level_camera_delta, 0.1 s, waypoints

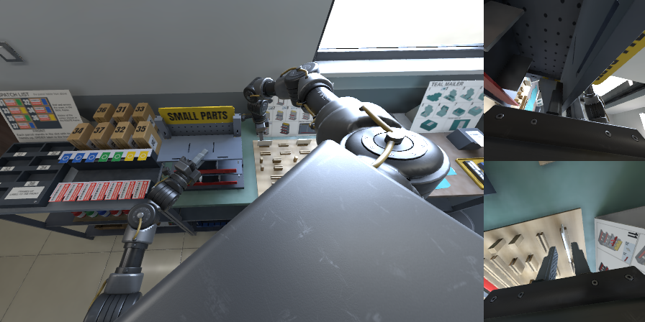R 108 695 637, 17 98 1, -4 0 100, 26. L -142 523 388, 54 1 84, 0 -100 0, 8. Base. Head -41 56. Camera 794, 0 83 56, 100 0 0

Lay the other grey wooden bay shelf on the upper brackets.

R500499500500500500500 L500499510501500501492 B500500500 E501500
